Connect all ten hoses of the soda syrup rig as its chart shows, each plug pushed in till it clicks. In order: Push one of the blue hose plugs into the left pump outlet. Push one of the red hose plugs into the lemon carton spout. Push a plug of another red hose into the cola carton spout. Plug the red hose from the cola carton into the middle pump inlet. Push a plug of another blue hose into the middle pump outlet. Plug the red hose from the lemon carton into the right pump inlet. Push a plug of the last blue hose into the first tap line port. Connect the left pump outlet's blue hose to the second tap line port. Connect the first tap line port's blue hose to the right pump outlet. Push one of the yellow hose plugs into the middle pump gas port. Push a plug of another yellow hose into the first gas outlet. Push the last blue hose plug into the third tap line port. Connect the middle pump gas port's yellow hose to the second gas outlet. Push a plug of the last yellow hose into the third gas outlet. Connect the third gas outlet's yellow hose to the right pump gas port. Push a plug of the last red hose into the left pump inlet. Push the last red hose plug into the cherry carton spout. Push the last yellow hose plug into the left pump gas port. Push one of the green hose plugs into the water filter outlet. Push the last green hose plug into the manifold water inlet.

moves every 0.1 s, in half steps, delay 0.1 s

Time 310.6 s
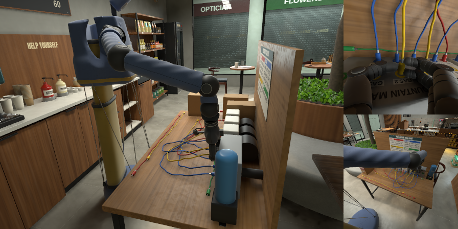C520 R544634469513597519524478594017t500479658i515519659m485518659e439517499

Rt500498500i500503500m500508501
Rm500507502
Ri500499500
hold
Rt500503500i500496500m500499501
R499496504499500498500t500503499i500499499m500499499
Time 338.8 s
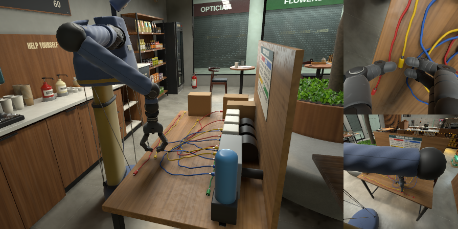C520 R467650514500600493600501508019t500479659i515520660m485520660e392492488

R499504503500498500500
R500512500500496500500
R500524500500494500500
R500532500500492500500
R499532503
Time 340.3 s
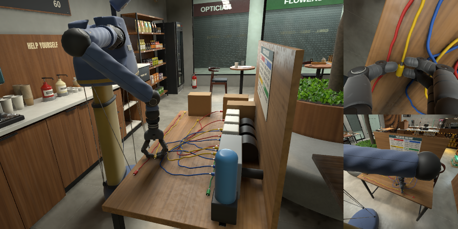C520 R467660513499600493599501512012t500481659i515516659m485515660e396497489

Ri500496501m500495500
Ri500496501m500500499
Ri500496501m500501500
Ri500496501
Ri500496501
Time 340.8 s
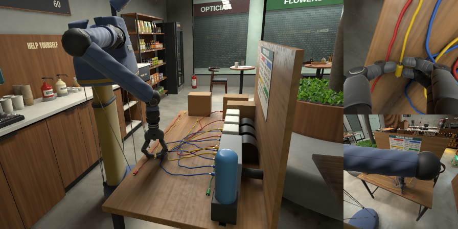C520 R468660513500600493599501512011t500479658i515512659m485513660e396498489

Ri500496501
Ri500496501
Rt500504499i500499500m500498499
Rt500508497i500496498m500494497
Rt500512494i500493496m500491495
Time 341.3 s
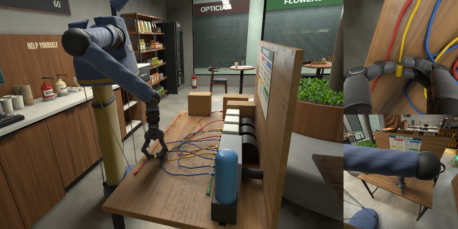C520 R468660513500600493599501512010t500480659i515510659m485513660e396497489

Rt500512494m500491495
R497502503
R497498503
R497492503
R497482503
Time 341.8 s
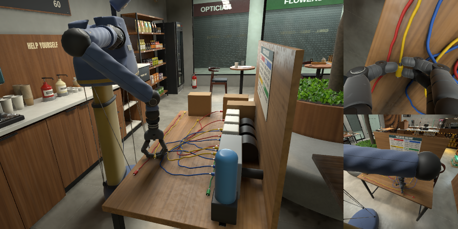C520 R467660513500600493599501512007t500482657i515510659m485512660e396497489

R497470503
R499464503
R499464503
R499472503
R498482501
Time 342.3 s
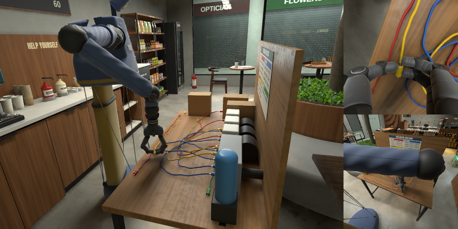C520 R467653514500600493599501512007t500483657i515511660m485513660e393494489

hold
R499494503
R499496503
hold
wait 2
R499490503
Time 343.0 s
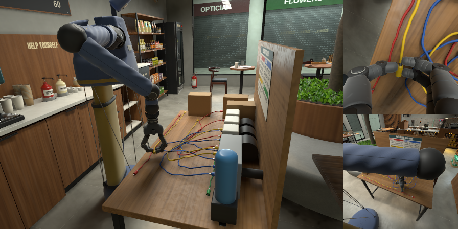C520 R467652513500600493599501512007t500483657i515511660m485513660e393493488

R499480503
R498462501
R500450500500498500500
R508448493500494500500
R517454482501486497500e481486500
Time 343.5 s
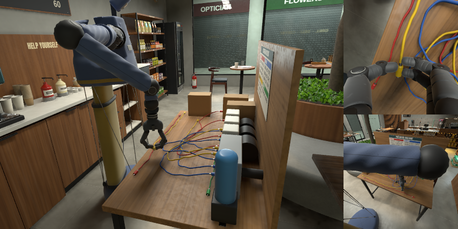C520 R468644513500600493599501513006t500483657i515511660m485513660e390489489

R530466468501478496500
R543474455500470494500
R554478443502462493500
R565476434504456492500
R575474424503450491500
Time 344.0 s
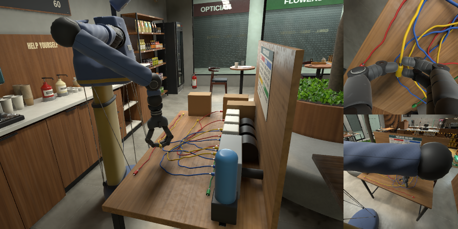C520 R479637502506600495592496538006t500483657i515511660m485513660e387486489

R579472419505446488500
R580472414505444488500
R580472414505444490500
R583472416506444492500
R581472416508444491500
